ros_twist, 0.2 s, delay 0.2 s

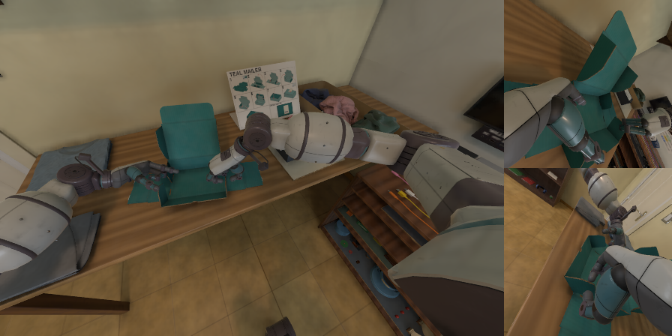R 607 -106 72, 13 -3 -99, 27 96 0, 12, tips 24 35 133, 26 79 135, 9 54 92. L 704 102 87, -61 -77 -21, -77 50 39, 75, tips 21 8 153, 21 -122 155, 9 -54 93. Base. Camera 212 -33 591, 60 -27 -75, -42 -91 0

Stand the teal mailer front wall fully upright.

right_twist: {linear: {x: 0.000, y: 0.000, z: 0.000}, angular: {x: 0.00, y: 0.00, z: 0.00}}
right_gripper: {position: 0.004}
right_thumb: {thumb_x: 0.000, thumb_y: 0.007, thumb_z: 0.000}
right_index: {index_x: 0.003, index_y: -0.014, index_z: 0.001}
right_middle: {middle_x: 0.000, middle_y: 0.000, middle_z: 0.000}
left_twist: {linear: {x: 0.000, y: 0.000, z: 0.000}, angular: {x: 0.00, y: 0.00, z: 0.00}}
left_gripper: {position: 0.082}
left_thumb: {thumb_x: 0.000, thumb_y: 0.000, thumb_z: 0.000}
left_index: {index_x: 0.000, index_y: 0.000, index_z: 0.000}
left_middle: {middle_x: -0.005, middle_y: 0.002, middle_z: 0.003}
cmd_vel: {linear: {x: 0.000, y: 0.000}, angular: {z: 0.00}}
